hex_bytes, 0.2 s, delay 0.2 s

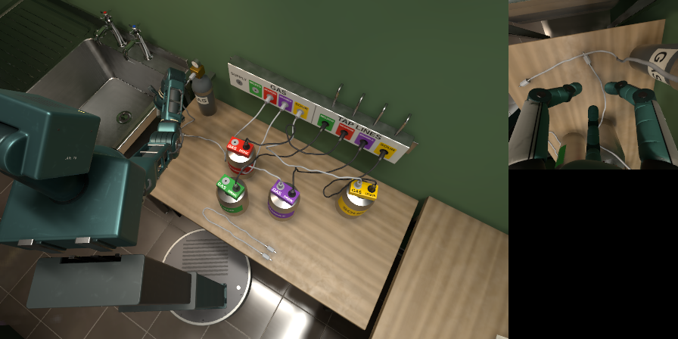R -368 1088 746, 3 99 10, 94 -6 33, 42, tips 0 -29 152, 25 15 153, -25 15 153. Base. Camera 1293, -2 91 41, 100 2 0

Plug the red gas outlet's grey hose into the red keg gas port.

7EC7F38EE800800800B7A800800800800800800800800800800800800
